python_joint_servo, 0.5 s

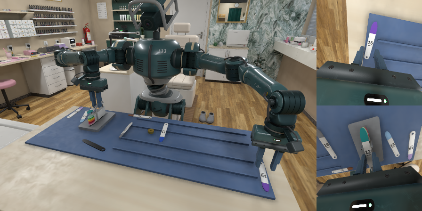R joints 94 43 -84 107 -85 97 -115, 434 -163 96, 0 0 -100, -1 -100 0, 17. L joints 96 41 -109 28 -75 87 162, 580 511 46, -1 0 -100, -7 -100 0, 30. Torso joints 352. Base. Camera 1073 310 442, -87 -25 -43, -27 96 0
right.servo_j([1.635, 0.743, -1.466, 1.868, -1.479, 1.698, -2.002])
right.gripper.move(0.017)
left.servo_j([1.671, 0.717, -1.900, 0.490, -1.309, 1.524, 2.824])
left.gripper.move(0.030)
torso.move(0.352)
base.move(0.000, 0.000, 0.000)

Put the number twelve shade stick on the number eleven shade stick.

right.servo_j([1.620, 0.747, -1.511, 1.876, -1.505, 1.649, -2.003])
right.gripper.move(0.000)
